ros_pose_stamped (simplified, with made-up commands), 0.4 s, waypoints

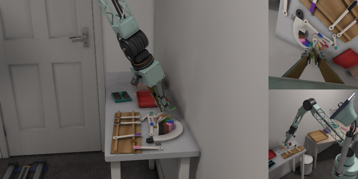R 936 242 97, 39 19 -90, -44 90 0, 10. Base. Camera 722 -995 649, 6 93 -35, 100 -8 -2
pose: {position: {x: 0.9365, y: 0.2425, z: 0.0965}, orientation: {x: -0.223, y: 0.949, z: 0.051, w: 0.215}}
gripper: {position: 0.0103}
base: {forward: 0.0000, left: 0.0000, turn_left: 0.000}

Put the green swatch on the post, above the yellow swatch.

pose: {position: {x: 0.9347, y: 0.2417, z: 0.0890}, orientation: {x: -0.223, y: 0.950, z: 0.050, w: 0.214}}
gripper: {position: 0.0078}
